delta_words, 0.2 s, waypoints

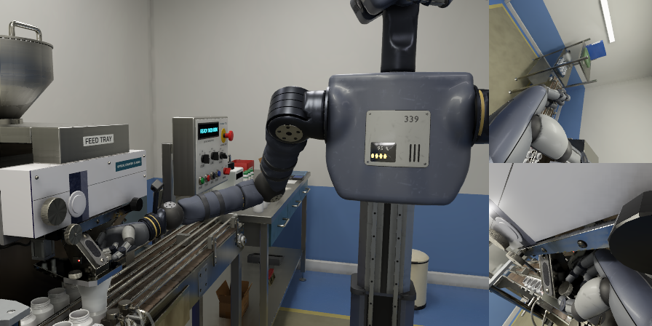R -300 315 874, -1 28 -96, -100 2 1, 13, tips 15 26 124, 16 65 125, 7 44 65, -10 41 58, -21 40 53. L 217 -221 627, -99 -13 -2, 3 -42 91, 96, tips 15 12 123, 21 -106 124, 4 -106 125, -13 -107 122, -28 -104 102. Camera 1380, 0 12 99, 100 0 0

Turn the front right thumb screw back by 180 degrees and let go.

R left 1 away 1 ccw 6t500499500i499497500m499500509r500499508l501498507 L left 1 away 1
